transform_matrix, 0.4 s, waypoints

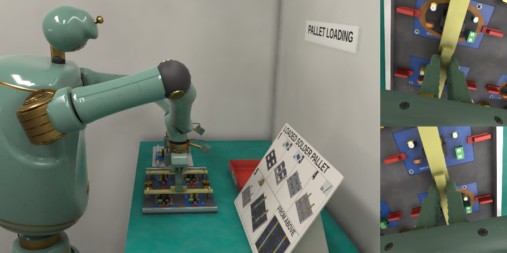R 436 -22 52, 0 -1 -100, -10 -100 1, 11. L 452 138 52, 0 -1 -100, -10 -100 1, 11. Base. Camera 262 -1253 611, 16 95 -28, 99 -16 1
right matrix: 0.995 -0.098 -0.002 0.436 -0.098 -0.995 -0.006 -0.022 -0.001 0.006 -1.000 0.052; gripper: 0.011
left matrix: 0.995 -0.097 -0.002 0.452 -0.097 -0.995 -0.007 0.138 -0.002 0.007 -1.000 0.052; gripper: 0.011
base: 0.000 0.000 0.000

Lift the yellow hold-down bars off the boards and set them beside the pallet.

right matrix: 0.995 -0.097 -0.001 0.437 -0.097 -0.995 -0.006 -0.022 0.000 0.006 -1.000 0.078; gripper: 0.000
left matrix: 0.995 -0.097 -0.001 0.452 -0.097 -0.995 -0.007 0.139 0.000 0.007 -1.000 0.077; gripper: 0.000
